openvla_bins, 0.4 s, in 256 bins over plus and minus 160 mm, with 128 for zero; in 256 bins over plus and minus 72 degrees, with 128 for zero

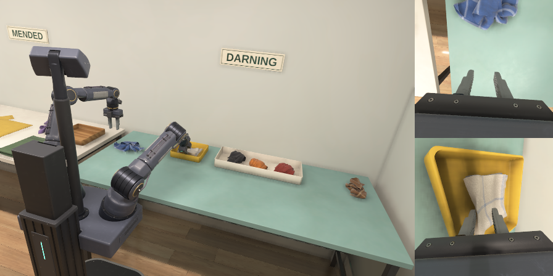R -140 84 1830, 13 44 89, 26 -88 40, 32. L -593 -69 1663, -8 92 39, 96 18 -22, 40. Base. Camera 861, 8 -92 -40

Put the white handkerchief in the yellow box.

126 117 111 128 128 128 73 128 128 128 128 128 128 92 128 128 128
